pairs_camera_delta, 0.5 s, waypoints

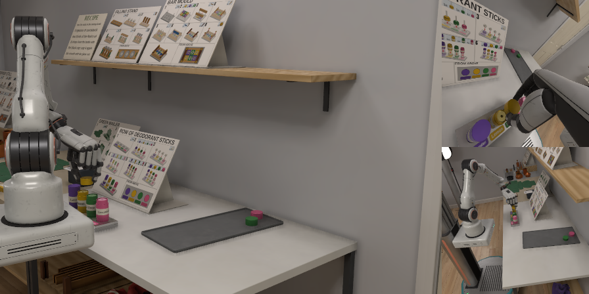R -481 107 1934, 4 98 18, 98 0 -20, 22, tips 21 37 176, 21 96 178, 10 64 89, -15 61 79, -31 59 72. Base. Camera 626, 1 -98 -19

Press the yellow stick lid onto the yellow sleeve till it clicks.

position x=-17 y=+18 z=+11 rotation rx=+0.1 ry=-1.2 rz=+0.5 grip=-16 thumb thumb_x=+1 thumb_y=+18 thumb_z=-4 index index_x=+3 index_y=-19 index_z=-5 middle middle_x=+0 middle_y=-1 middle_z=+0 ring ring_x=+0 ring_y=+0 ring_z=+0 little little_x=+1 little_y=+0 little_z=+1 | base forward=+0 left=+0 turn_left=+0.0
